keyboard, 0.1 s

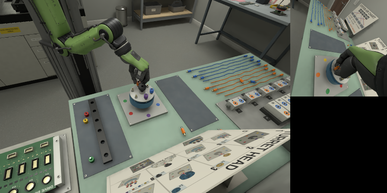R -8 408 454, -3 99 -15, 98 0 -21, 8, tips 15 35 124, 24 58 125, 5 58 125, -11 43 56. Base. Camera 1365, 4 74 67, 100 -5 0

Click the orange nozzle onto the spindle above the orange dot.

> x8 thumb -1 -8 3 index 1 5 2 middle 0 4 2
